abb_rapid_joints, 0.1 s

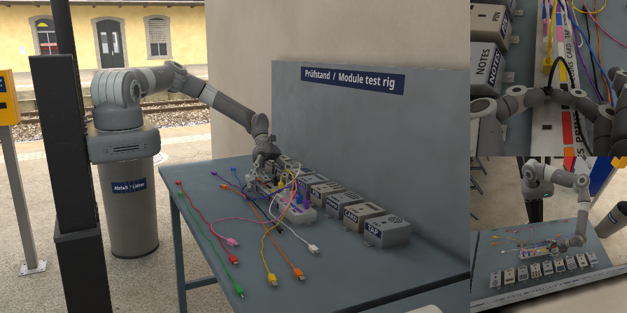R joints -57 85 -55 81 -140 -71 37, 600 33 54, -9 -75 -66, -100 8 4, 6, tips 0 -17 156, 30 94 177, 0 13 160, -30 95 177. Torso joints 908. Base. Camera -35 -1163 554, 35 89 -28, 93 -38 -3
MoveAbsJ [-57.2,84.9,-55.1,80.9,-140.1,-71.3,37.0], vmax, fine, tool0;
g_MoveTo 6.2;
Set_thumb [0.0,-16.9,156.4];
Set_index [30.3,94.4,176.5];
Set_middle [0.0,12.6,159.8];
Set_ring [-30.3,94.9,176.5];
Set_torso [907.9];
Set_base [0.0,0.0,0.0];

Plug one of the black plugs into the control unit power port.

MoveAbsJ [-57.2,84.9,-55.0,81.1,-140.0,-71.3,36.7], vmax, fine, tool0;
g_MoveTo 0.0;
Set_thumb [0.0,-3.9,148.4];
Set_index [30.3,103.4,171.6];
Set_middle [0.0,-10.9,143.3];
Set_ring [-30.3,103.4,171.5];
